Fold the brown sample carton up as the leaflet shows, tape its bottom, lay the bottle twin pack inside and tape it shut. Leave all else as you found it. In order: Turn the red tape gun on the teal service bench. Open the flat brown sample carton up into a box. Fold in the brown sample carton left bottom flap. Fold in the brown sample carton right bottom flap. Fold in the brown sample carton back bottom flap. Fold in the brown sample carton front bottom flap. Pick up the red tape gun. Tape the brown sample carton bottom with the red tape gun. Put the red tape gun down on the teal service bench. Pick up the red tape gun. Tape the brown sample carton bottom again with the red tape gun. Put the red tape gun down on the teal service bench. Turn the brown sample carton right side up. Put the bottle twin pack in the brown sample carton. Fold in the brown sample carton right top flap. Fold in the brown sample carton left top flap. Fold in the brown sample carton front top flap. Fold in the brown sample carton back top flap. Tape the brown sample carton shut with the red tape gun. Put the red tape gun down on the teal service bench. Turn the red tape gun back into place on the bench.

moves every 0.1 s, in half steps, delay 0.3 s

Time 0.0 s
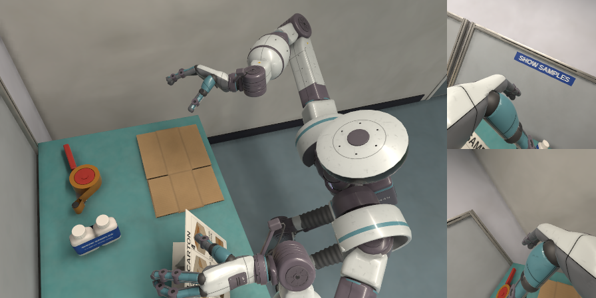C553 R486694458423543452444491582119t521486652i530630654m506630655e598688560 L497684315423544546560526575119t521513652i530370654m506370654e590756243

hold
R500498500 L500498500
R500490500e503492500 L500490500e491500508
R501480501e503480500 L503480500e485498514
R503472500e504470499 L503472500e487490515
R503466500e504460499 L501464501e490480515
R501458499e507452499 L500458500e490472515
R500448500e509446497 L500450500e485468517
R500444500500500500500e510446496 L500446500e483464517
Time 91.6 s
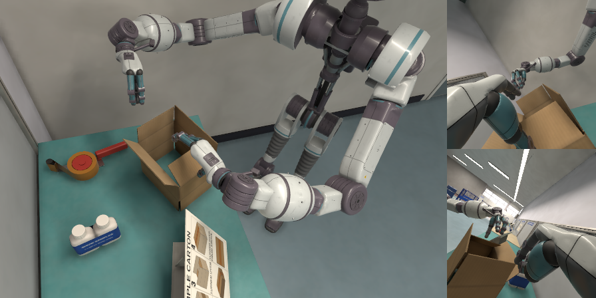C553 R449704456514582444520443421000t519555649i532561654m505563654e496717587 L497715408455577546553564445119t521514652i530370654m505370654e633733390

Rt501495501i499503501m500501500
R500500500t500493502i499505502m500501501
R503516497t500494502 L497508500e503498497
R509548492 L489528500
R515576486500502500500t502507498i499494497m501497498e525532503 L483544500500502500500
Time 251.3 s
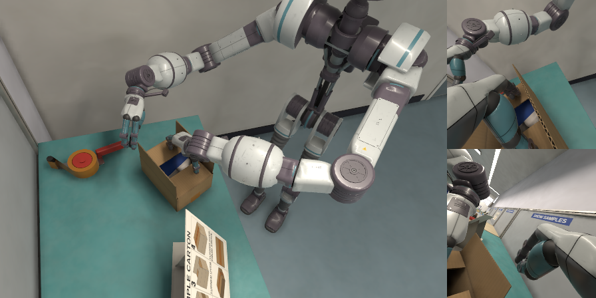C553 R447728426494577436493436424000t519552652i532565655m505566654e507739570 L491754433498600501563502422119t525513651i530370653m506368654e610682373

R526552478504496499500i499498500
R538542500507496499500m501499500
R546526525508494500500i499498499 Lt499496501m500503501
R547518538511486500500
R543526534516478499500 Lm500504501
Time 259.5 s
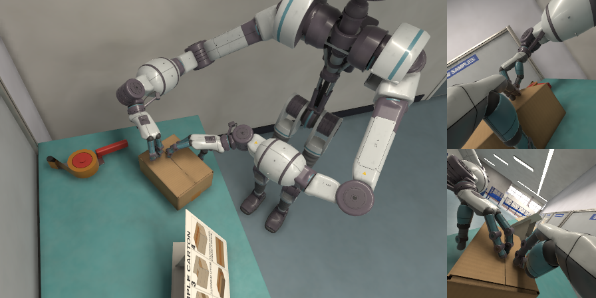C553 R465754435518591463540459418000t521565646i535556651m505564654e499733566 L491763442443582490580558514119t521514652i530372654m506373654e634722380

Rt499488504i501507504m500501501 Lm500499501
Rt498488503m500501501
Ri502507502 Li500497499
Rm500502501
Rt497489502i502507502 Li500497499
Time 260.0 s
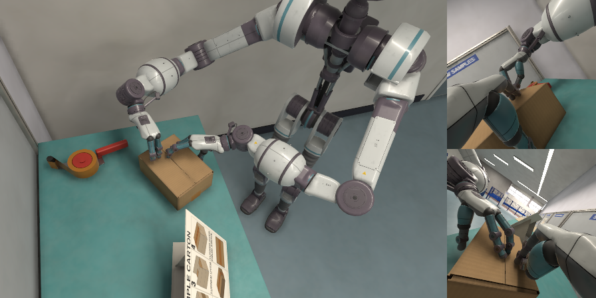C553 R464754435518591463540459418000t519562647i533560654m505565654e499733566 L490763442443581490580558514119t521514652i530372654m505371655e634722380

Lm501500500
Rm499503502
hold
Rm499504502 Li499501500
Lm500502500
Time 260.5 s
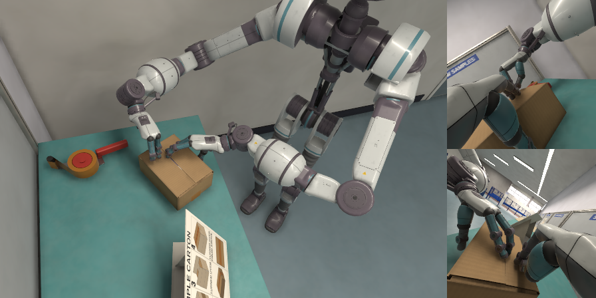C553 R465754435518591463540459418000t519560646i533559654m505564653e499733566 L491763442443582490580558514119t521514652i530369653m506369655e634722380

Li499502501
Rt498491503
L500510500
R497500500i504510503m498504502 L500516500i500503501m500502500
R491468505t497485504i503514503m499510503 L500516500
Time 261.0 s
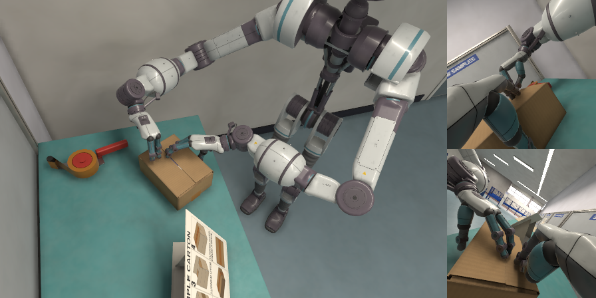C553 R465754435518591463540459418000t518559645i533559654m504564653e500733566 L490763442443582490580558514119t521514652i530368653m506369654e634722380

R483428514500500503500t497471505i503525505m499521504
R463416527500500517500t500469503i501525503m500526502 Li500505502m500504501
R445434538501502533500t502477501i500526500m501516499e472448540 Lm500505501
R429452548500504544500t503488501i499516499m502510498e477448552 Li500505502
R419466552499506551500t502496501i498511498e489452558 Li500505502m500505502
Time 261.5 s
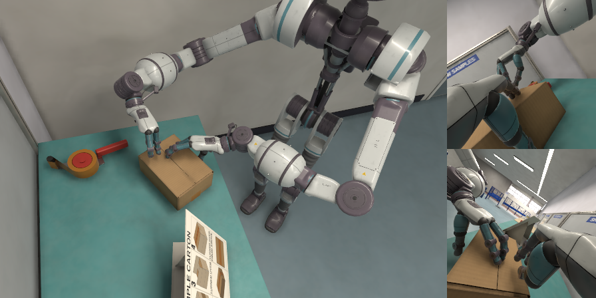C553 R462745436516592463541460418019t516538650i535574658m503580657e497731567 L490764442442581490580559514119t521514652i530368653m506368653e635723381

R418484553500506552500t502500501i497504498 Li500505502m500506502
R421500550500506552500i497500498
R425528549500506547500m501500500
R428544546499504545500t501501501 L500512500i500505501
R430560545500504544500 Lm500506501
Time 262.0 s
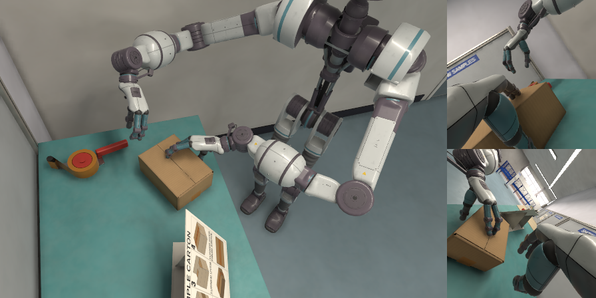C553 R442735449476590463551479416054t519521652i532595657m505594655e493718580 L490764442442581489580559514119t521514652i530370653m506369654e635723381

R434566544500506541500t501501501
R455548529501504527500t501501501i499499499m500499499 Li501503501
hold
R497502500
Rt501500500
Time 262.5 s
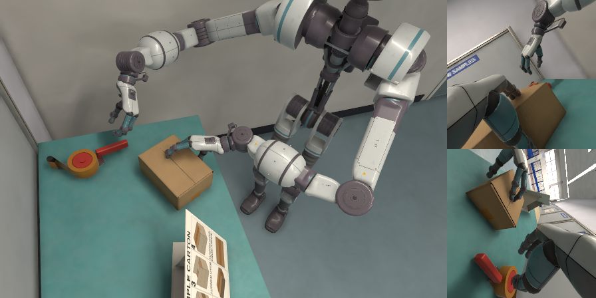C553 R423747461444575465552499414052t520522653i531594656m506594655e500720590 L490764442442581490579559514119t521514652i530372654m506370654e635723381

hold
Li500502501
hold
R497502497
hold
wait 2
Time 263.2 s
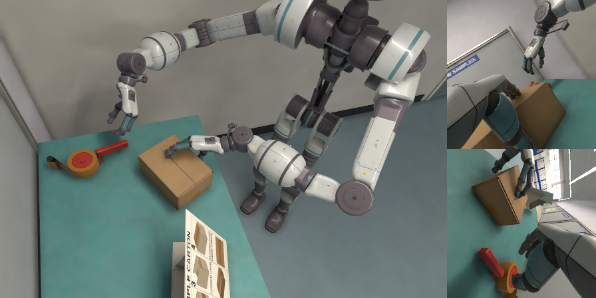C553 R422748461442573465552500414050t521523653i530593655m506593654e501720591 L490764442442581489579559514119t521514652i530371654m506369654e635723381

hold
hold
hold
hold
Lm500506502
hold
hold
hold
hold
Lm500507501
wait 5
Lm500506500
hold
hold
R483536485506500492500t500502500i500499500m500499500
R470570474510502482500t500504500i500497500 Lm500507501
R464588468512502478500t501514498i500491499m500496499 Li501503500
R467580471510500482500t500502500i500498500m500497500
R476568481t500502500i500498500m500499500 Lm500506502
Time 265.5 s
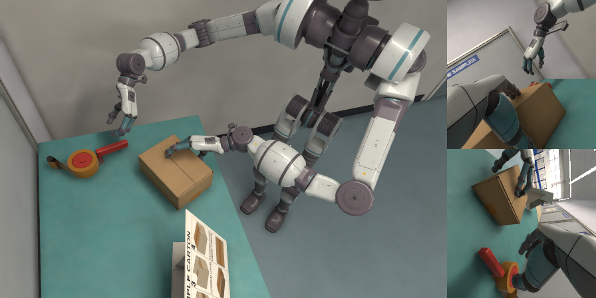C553 R421750461443575466552500414050t521523653i530593655m506593654e500721589 L490764442442581489579559514119t521514652i530370654m506369654e635723381

R485556490500500500500t499496501i500501501m500498501
R489550494498502504500
R492546494498502504500i500501500 Li500501499
R493532496 Li500500499
Li501499499
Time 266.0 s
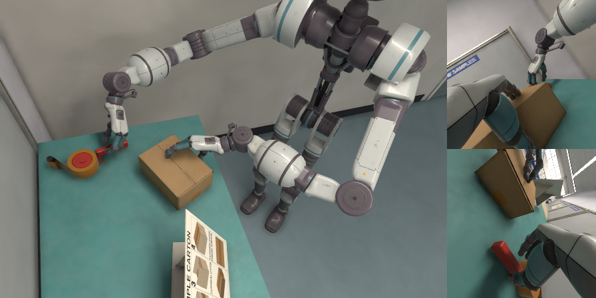C553 R414770455453583471551500414039t522529653i530588655m506590654e496726574 L490764442442581489579559514119t521514652i530372654m506370655e635723381

Li501498499
Rt500503500i500498500m500497500 Li501497498m500505501
Rt500506500i500495500m500494500
Ri500495500m500494500 Li500496498
Rt500505500i500495500m500494500
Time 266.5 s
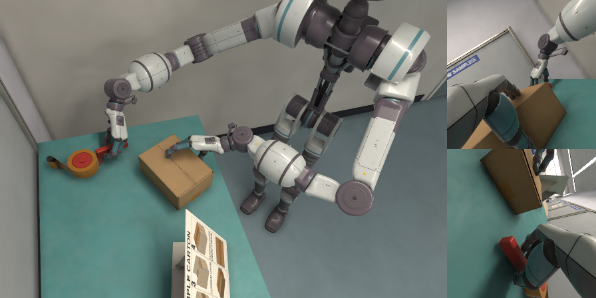C553 R413776454451582471551500414040t521528654i530588655m506588655e498729572 L490764442442581489579559514119t521514652i530371654m506370655e635723381

Rt500505500i500495500m500494500 Li500496498
Rt500505500i500495500m500494500 Li501495498
Rt500505500i500495500m500494500
Rt500500499i500494500m500499500 Li501495497
Rt500500499i500494500
